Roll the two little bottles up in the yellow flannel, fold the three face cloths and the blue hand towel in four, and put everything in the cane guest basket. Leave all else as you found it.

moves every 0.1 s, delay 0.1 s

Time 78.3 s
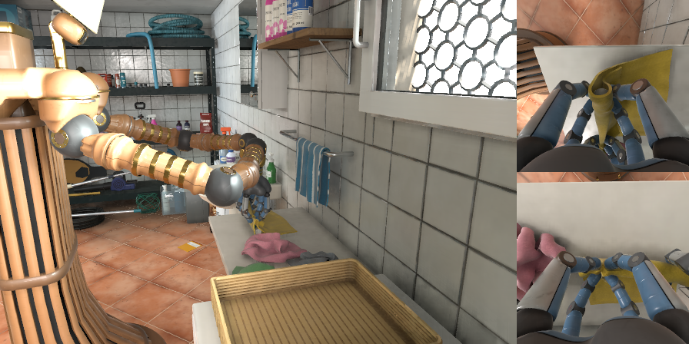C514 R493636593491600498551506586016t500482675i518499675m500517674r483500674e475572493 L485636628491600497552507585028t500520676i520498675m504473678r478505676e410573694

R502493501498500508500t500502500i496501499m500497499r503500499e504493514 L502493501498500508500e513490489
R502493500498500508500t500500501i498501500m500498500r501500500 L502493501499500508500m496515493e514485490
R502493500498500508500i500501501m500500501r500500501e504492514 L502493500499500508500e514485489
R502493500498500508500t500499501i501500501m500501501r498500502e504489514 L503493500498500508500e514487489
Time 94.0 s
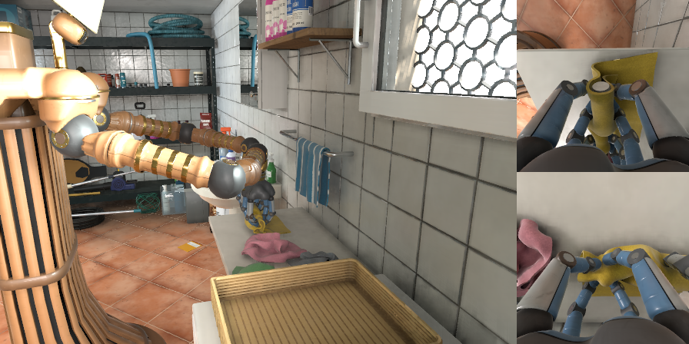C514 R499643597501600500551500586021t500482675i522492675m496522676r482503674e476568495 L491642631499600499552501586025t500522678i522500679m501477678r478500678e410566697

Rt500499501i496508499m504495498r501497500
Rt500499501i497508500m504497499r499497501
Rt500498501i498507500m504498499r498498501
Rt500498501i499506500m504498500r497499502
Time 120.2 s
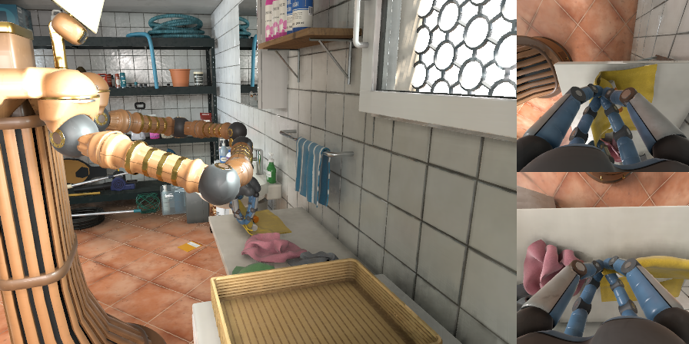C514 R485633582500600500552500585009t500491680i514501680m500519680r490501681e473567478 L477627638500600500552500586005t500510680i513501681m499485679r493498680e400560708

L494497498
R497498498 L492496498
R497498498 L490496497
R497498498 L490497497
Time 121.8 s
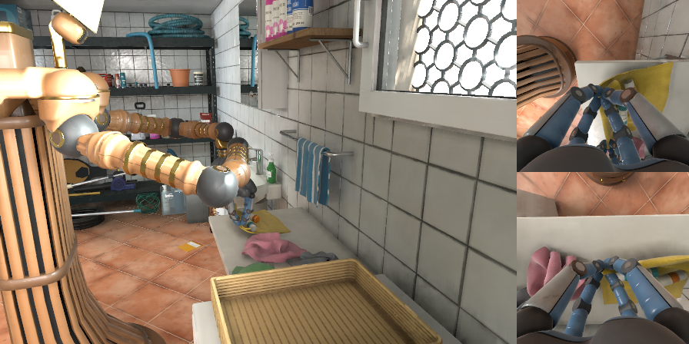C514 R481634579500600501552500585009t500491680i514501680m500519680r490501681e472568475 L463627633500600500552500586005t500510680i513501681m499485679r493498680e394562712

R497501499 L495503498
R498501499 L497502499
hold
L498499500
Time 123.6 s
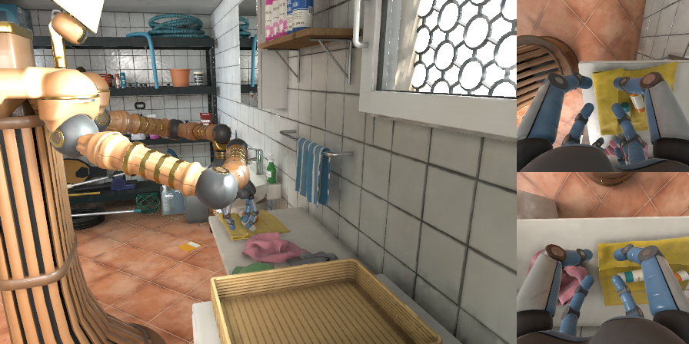C514 R480635579500600500552500585061t500460679i540500679m500540679r460500679e471569475 L461628633500600500552500586060t500540679i540500679m500460679r460500679e394563712

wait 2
R500494500 L501495499
R501489501 L503491500
R502484502 L506487501
R504481503 L509485501e508489497
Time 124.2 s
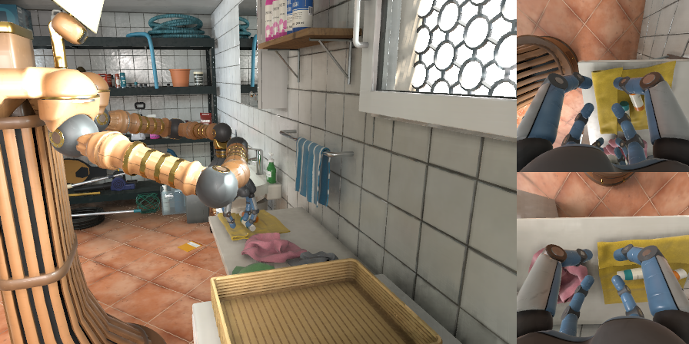C514 R481632579500600501552500585061t500460679i540500679m500540679r460500679e472567476 L462625633500600500552500586060t500540679i540500679m500460679r460500679e395561712

R507482505 L512489501
R509486507 L516494501
R512489508e505491510 L519498501
R515491509e505491511 L520499502
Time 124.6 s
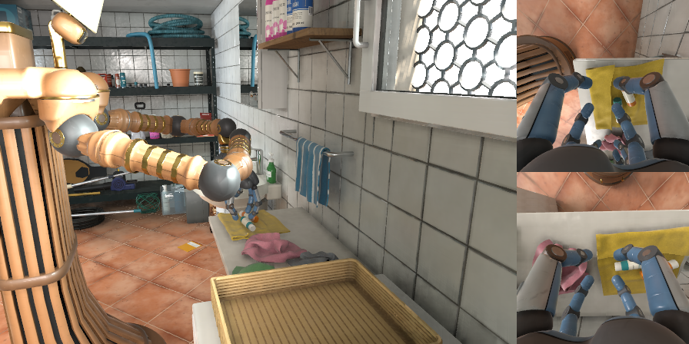C514 R484625582500600500552500585061t500460679i540500679m500540679r460500679e474562479 L469622634500600500552500586060t500540679i540500679m500460679r460500679e399558710

R517492512e505494514 L522500502
R518493513e505495516 L524499502
R518495512e505493516 L523499501
R517497511 L520499501
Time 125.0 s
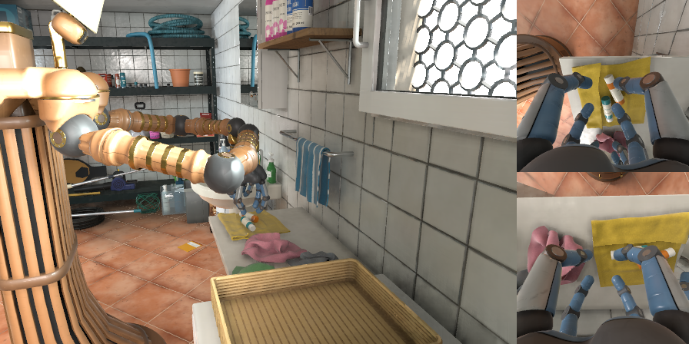C514 R492622587499600500552500585061t500460679i540500679m500540679r460500679e476559485 L479622635499600500552500586060t500540679i540500679m500460679r460500679e404557705

R513498508 L515499501
R508498506 L510499501
R503499503 L504499500
hold
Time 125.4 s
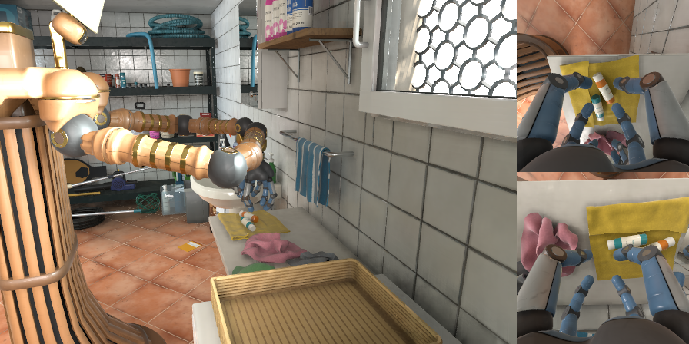C514 R498621591499600500552500585061t500460679i540500679m500540679r460500679e477558489 L485622635499600500552500585060t500540679i540500679m500460679r460500679e407557703

hold
hold
R496502503500499500500 L499499501500499500500
R493505508500498500500 L499499503500497500500
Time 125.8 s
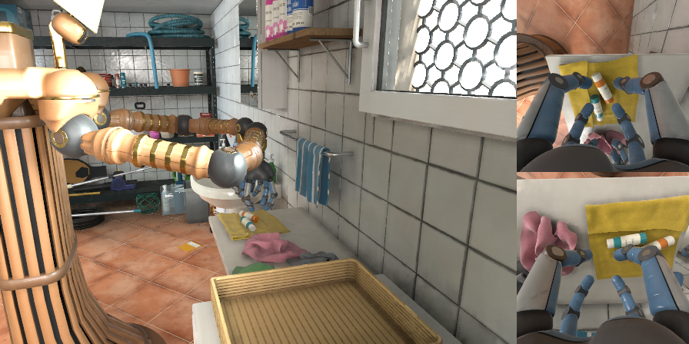C514 R498622591500600500552500585061t500460679i540500679m500540679r460500679e477558488 L485622635500600500552500586060t500540679i540500679m500460679r460500679e407557703

R490508513500496500500 L498499506500494500500
R487511517500495500500 L497499508500493500500
R486513518500495499500 L497499508500492500500
R486514517500494499500 L497499508500491500500
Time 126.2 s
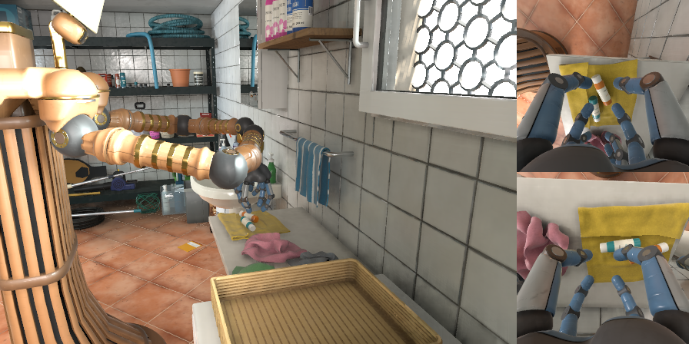C514 R493626597499600500547500588061t500460679i540500679m500540679r460500679e477562495 L485622638500600500544500590060t500540679i540500679m500460679r460500679e405557705

R488514514500494500500e500506514 L497499507500491500500e498499502
R491514511501494500500e500505511 L497500505500491500500
R495514506501496500500 L498500503501491500500
R497514502500497500500 L499499502501492500500
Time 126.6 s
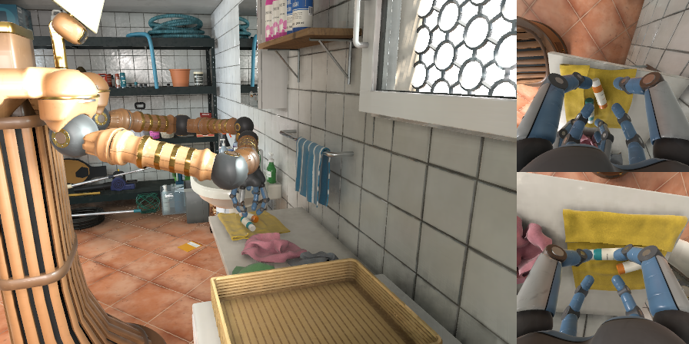C514 R489633603500600500539500592061t500460679i540500679m500540679r460500679e477564499 L484622641500600500531500595060t500540679i540500679m500460679r460500679e403557706

R499513500 L499498501500493500500
R499513499 L498499502500493500500
R499513499 L498499502500493500500
R499513499 L499499501500493500500
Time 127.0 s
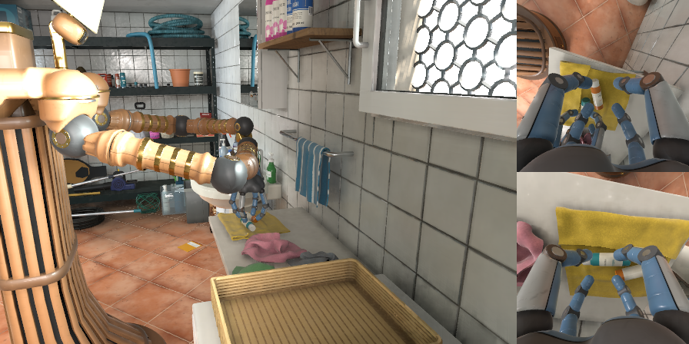C514 R489639604500600500537500593061t500460679i540500679m500540679r460500679e476568500 L484622642499600500519500598060t500540679i540500679m500460679r460500679e402558707

R499511499 L499500500500494500500
R499509499 L499500499500495500500
R499506500 L499499499500497500500
R499504500 L499499499500498500500
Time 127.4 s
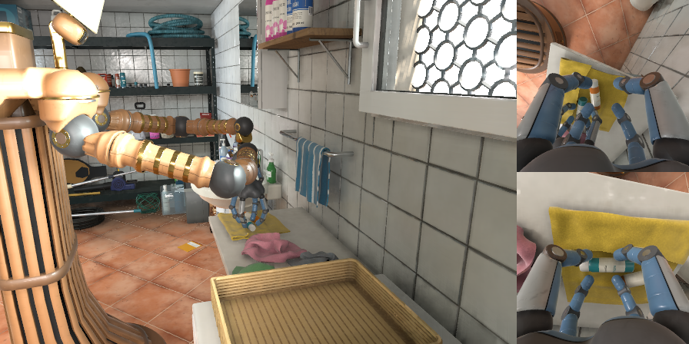C514 R489644604500600500537500593060t500460679i540500679m500540679r460500679e476570500 L484622643499600500511500599060t500540679i540500679m500460679r460500679e402559707

hold
hold
hold
Rt500504500i496500500m500497500r502500500
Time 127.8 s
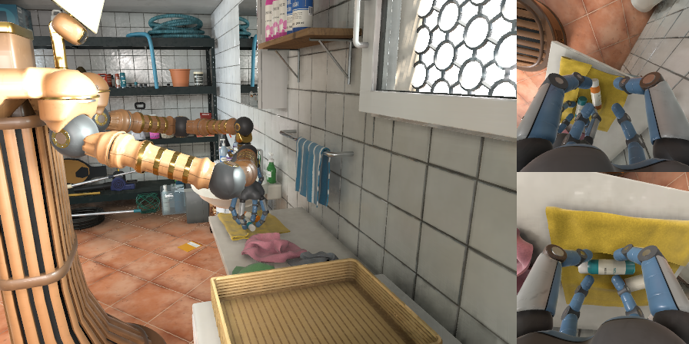C514 R489645604500600500537500593060t500460679i540500679m500540679r460500679e476570500 L484622643499600500510500600060t500540679i540500679m500460679r460500679e402559707

Rt500509500i491500500m500491500r508500500
Rt500513500i487500500m500488500r512500500
Rt500513500i487500500m500487500r512500500
Rt500506500i493500500m500496500r511500500
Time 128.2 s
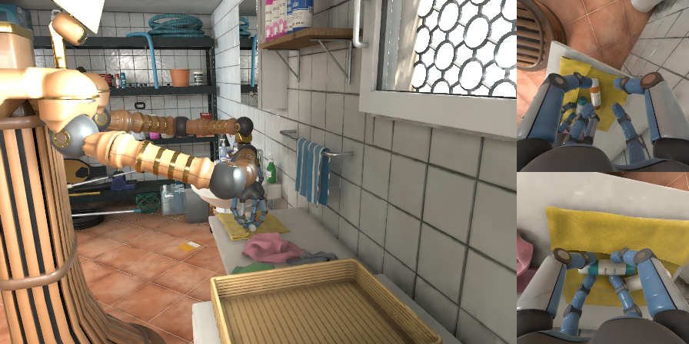C514 R489645604500600500537500593042t500471680i531500680m500532680r468500679e476570500 L484622643499600500510500600060t500540679i540500679m500460679r460500679e402559707

Rt500502498i496500497m501495497r504499497
Rt500504496i493501495m502490494r508498494
Rt500507495i489502493m502487493r512498492
Rr510498495
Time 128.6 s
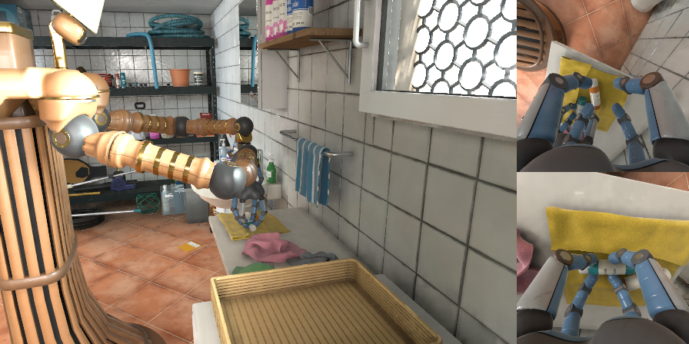C514 R489645604500600500537500593038t500472679i528498678m499529679r471501677e476570500 L484622643499600500510500600060t500540679i540500679m500460679r460500679e402559707

Ri490503496m502489495r508497497
Ri491504496
Rm503489495
Rr508496497
hold
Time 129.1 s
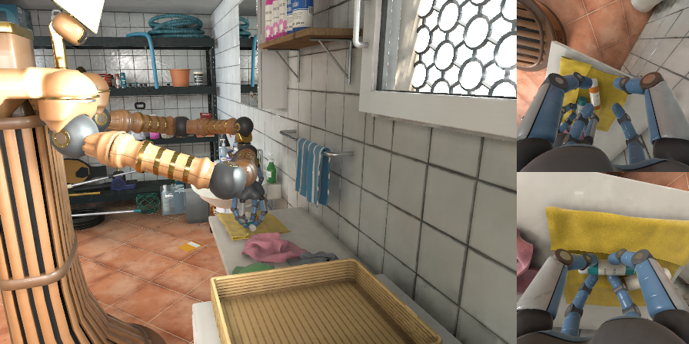C514 R489645604500600500537500593037t500473678i528499678m498529678r471501678e476570500 L484622643499600500510500600060t500540679i540500679m500460679r460500679e402559707

hold
R500498498
R500497497
R501497496i491505496m504489495r508496497e500498498
R502497495501501500500e500498496
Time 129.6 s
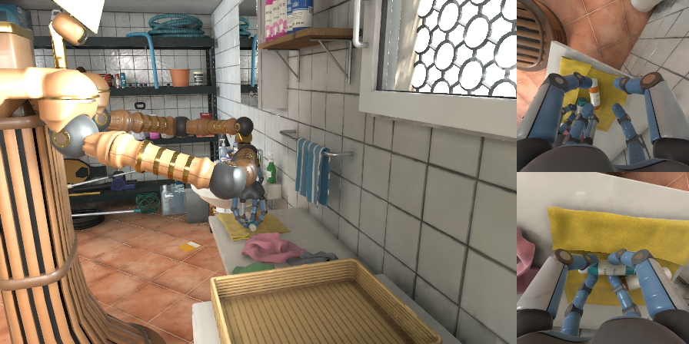C514 R489644603500600500537500593037t500473678i528499678m498529678r471501678e476570500 L484622643499600500510500600060t500540679i540500679m500460679r460500679e402559707

R503498494500503500500e500499497
R504499493500503500500i491506496m505489495r508495497e500500497
R504499493500503500500
R504499493500503500500
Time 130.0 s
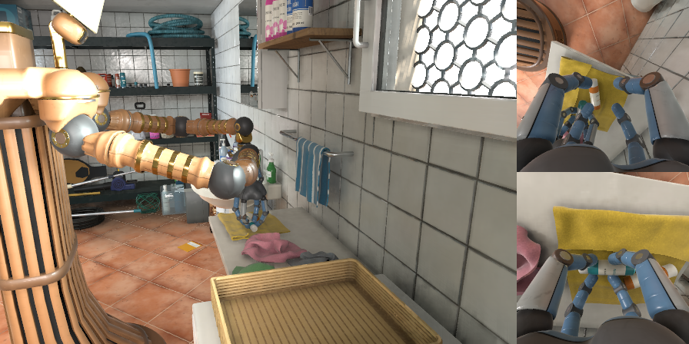C514 R491644600500600500541500591037t500473678i528499678m498529679r471501678e476569497 L484622643499600500510500600060t500540679i540500679m500460679r460500679e402559707

R502500495500502500500
R501501496500501500500
R501501497i491506496m506489495r508494496
R501501498
